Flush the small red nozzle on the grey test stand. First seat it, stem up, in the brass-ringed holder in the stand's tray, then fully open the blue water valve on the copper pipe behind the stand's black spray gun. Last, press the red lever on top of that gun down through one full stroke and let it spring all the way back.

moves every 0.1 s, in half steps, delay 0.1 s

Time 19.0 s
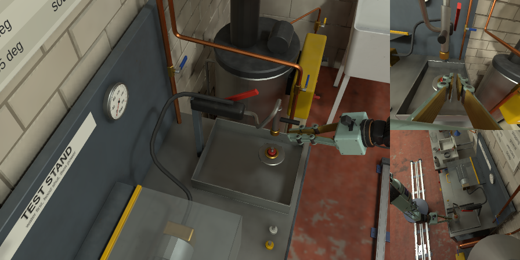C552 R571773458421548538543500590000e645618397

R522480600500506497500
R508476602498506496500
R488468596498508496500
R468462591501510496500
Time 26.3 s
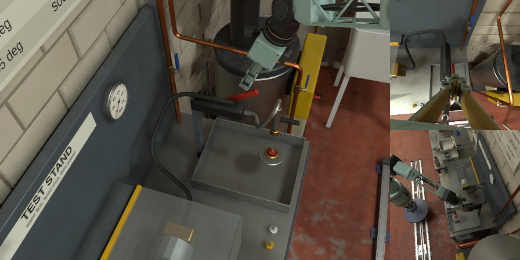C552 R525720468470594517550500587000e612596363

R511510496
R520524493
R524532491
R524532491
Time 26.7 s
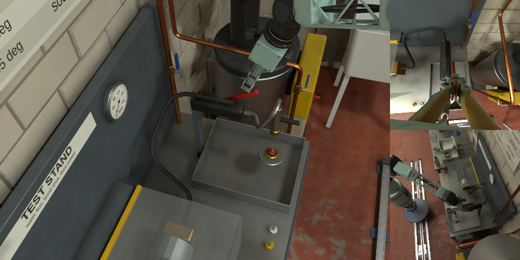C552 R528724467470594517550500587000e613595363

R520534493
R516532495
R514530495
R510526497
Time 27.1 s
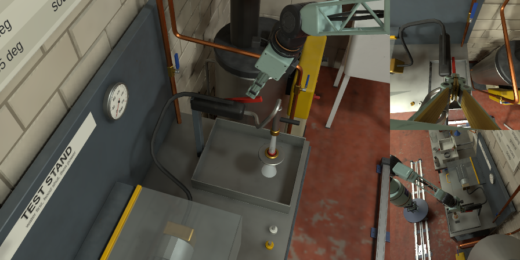C552 R531730465469594517550500587000e614595363

R510524497
R507522498
R506516499
hold
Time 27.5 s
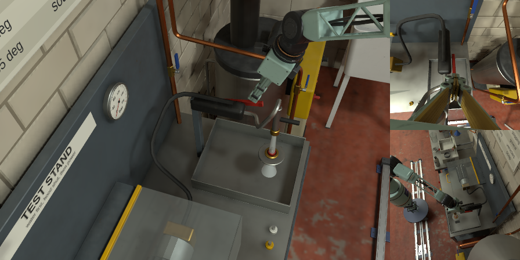C552 R533733465469594517550500587000e614596364

hold
R497494500
R490478503
R484464505
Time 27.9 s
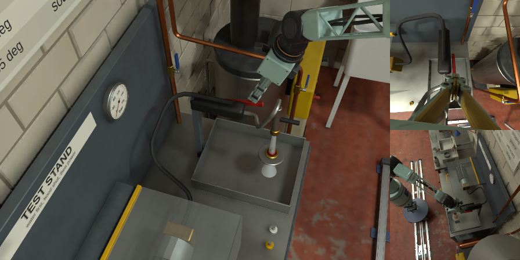C552 R532732465470594517550501587000e614596364

R480460507501500498540
R474456511500500500540
R474452511502500501540
R484440508502500501540
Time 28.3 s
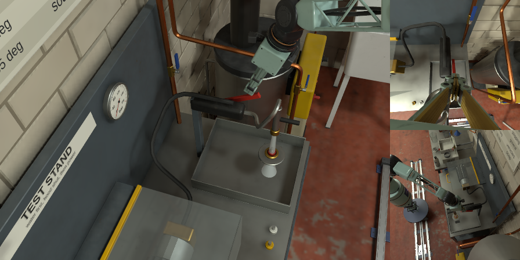C552 R528722467471594516550500587003e612595362

R492426501502500501540
R497422500502500501540
R499434502500500500532
R499450502
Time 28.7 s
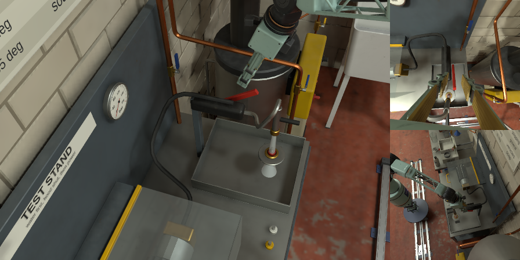C552 R526707467471594518550499587060e614592359

R500468500
R497484500
hold
R500502500
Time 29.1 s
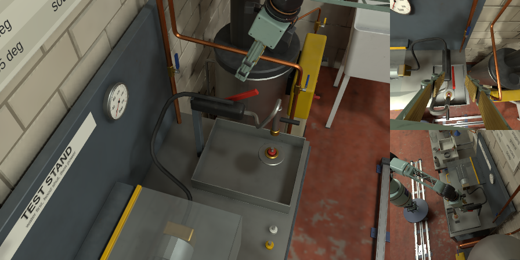C552 R526701468471594517550500587070e614591358

hold
hold
hold
hold
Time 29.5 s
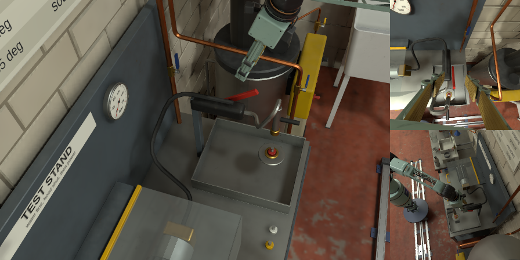C552 R526701468471594517550500587070e614591358

hold
hold
hold
hold
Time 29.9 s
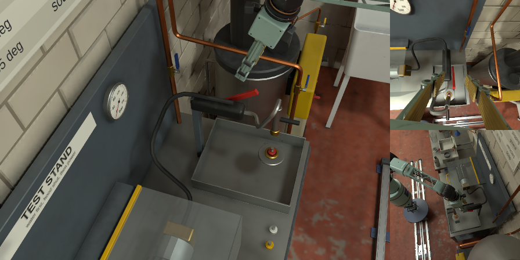C552 R526701468471594517550500587070e614591358

hold
hold
hold
hold
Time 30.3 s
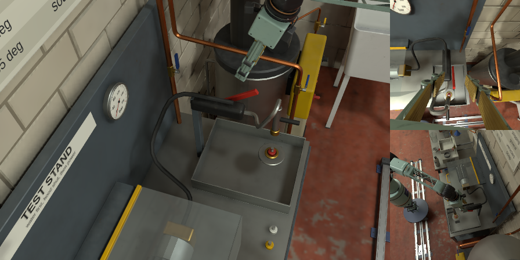C552 R526701468471594517550500587070e614591358

hold
hold
hold
hold
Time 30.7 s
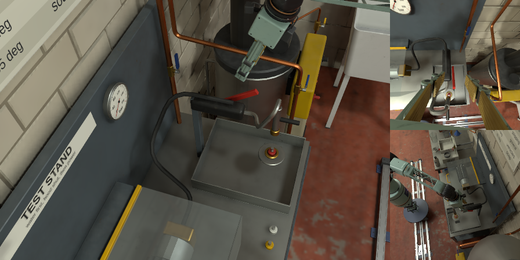C552 R526701468471594517550500587070e614591358

done
